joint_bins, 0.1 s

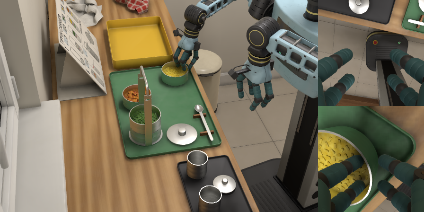R joints 108 118 -122 137 -108 72 3, 314 -387 47, 23 7 -97, -92 -32 -24, 17, tips 18 -16 131, 19 16 131, -19 16 131, -19 -16 131. L joints 131 49 -100 114 -58 98 -25, 375 165 304, 0 0 -100, 0 -100 0, 43, tips 19 30 131, 19 -30 131, -19 -30 131, -19 30 131. Torso joints 632. Base. Camera 1036 994 1151, -31 -70 -65, -91 40 0

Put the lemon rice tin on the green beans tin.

128 128 128 128 128 128 128 15 128 128 128 128 128 128 128 128 128 128 128 128 128 128 128 128 128 128 128 100 128 128 128 128 128 128 128 128 128 128 128 128 128 128 128 128
